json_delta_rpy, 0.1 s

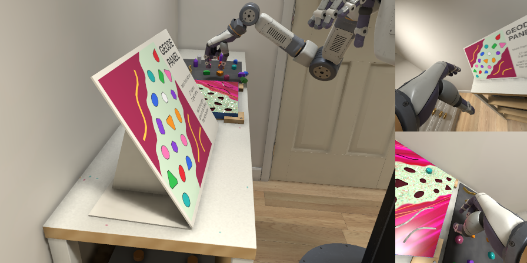R 312 -623 925, 3 -2 -100, 78 -63 4, 18, tips 15 24 124, 15 71 126, 7 44 73, -10 40 66, -22 39 59. L 381 22 1162, 34 0 -94, -94 -2 -34, 96, tips 15 12 123, 21 -106 124, 4 -106 125, -13 -107 122, -28 -104 102. Base. Camera 832 470 1257, -34 -82 -45, -93 37 2

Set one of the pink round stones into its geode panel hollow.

{"right": {"position": {"x": -16.2, "y": -4.2, "z": -2.2}, "rotation": {"roll": -0.1, "pitch": 0.1, "yaw": -0.9}, "grip": 0.18}}
